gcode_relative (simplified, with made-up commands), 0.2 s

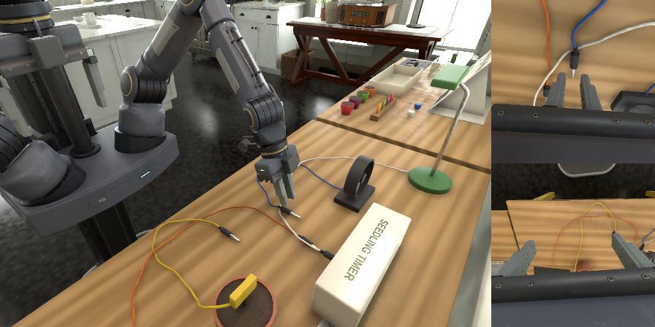R 354 -131 349, 0 0 -100, 0 100 0, 110. L 588 188 55, 34 -2 -94, 6 100 0, 20. Base. Camera 833 -281 529, -51 64 -58, 80 60 -3

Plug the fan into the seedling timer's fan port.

T1 G91 G1 X0.3 Y0.0 Z-0.1
T2 G91 G1 X9.6 Y-0.2 Z-16.6 A0.0 B0.0 C0.0 S17.8
